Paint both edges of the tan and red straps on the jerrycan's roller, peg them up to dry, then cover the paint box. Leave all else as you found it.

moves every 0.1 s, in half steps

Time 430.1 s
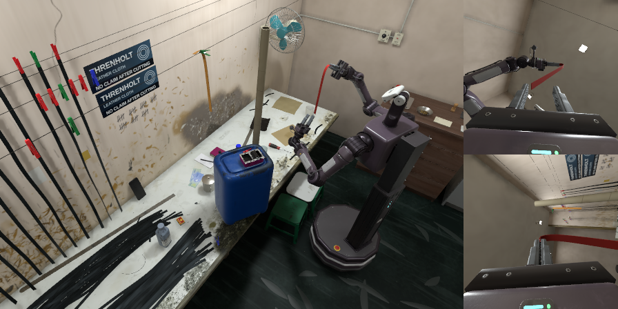C543 R655713665424452455459588476002e755805687 L641798657543413526426450455050e640846557

hold
hold
hold
L517496507
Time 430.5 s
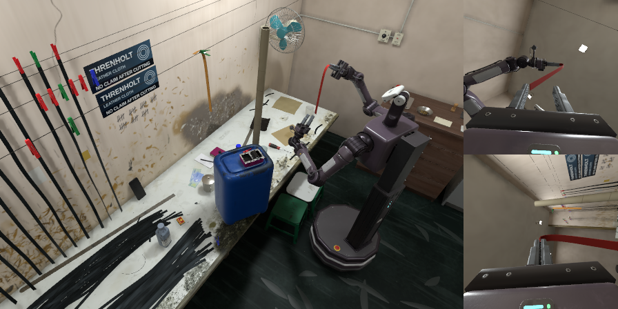C543 R655713665424452455459588476002e755805687 L641798657543413526426450455050e640846557

L534492515
L540490516
L536492516
L530492513
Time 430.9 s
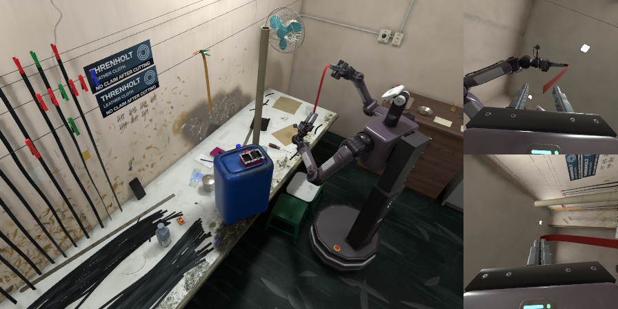C543 R655713665424452455459588476002e755805687 L648796660543413525426450455050e639845559

L528494512
L523498510
L515500506
hold
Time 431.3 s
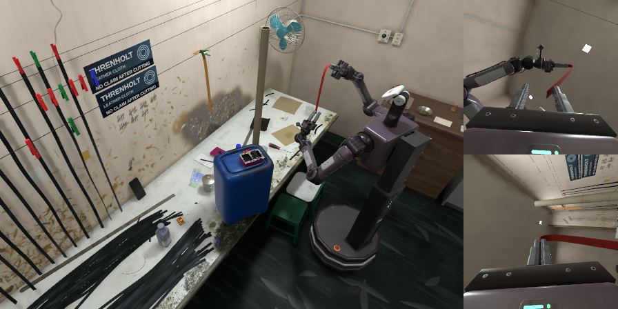C543 R655713665424452455459588476002e755805687 L653795663543413525426450455050e638845561

L500500498
L497500495
L495502493
L495502493
